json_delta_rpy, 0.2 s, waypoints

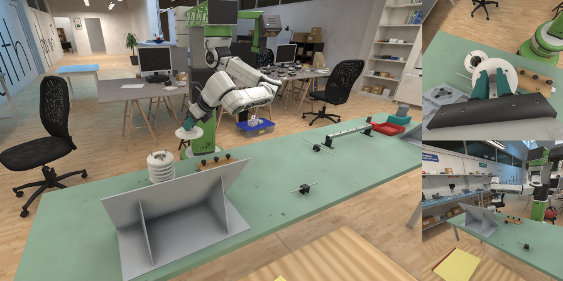R 736 -236 285, -49 -42 -77, -66 76 0, 20. Base. Camera 1511 -353 616, -86 23 -45, 26 97 0

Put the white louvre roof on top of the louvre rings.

{"arm": {"position": {"x": -18.7, "y": -86.9, "z": -27.4}, "rotation": {"roll": 0.0, "pitch": 0.3, "yaw": -17.5}, "grip": 0.00}, "base": {"forward": 0.2, "left": 0.4, "turn_left": 0.0}}
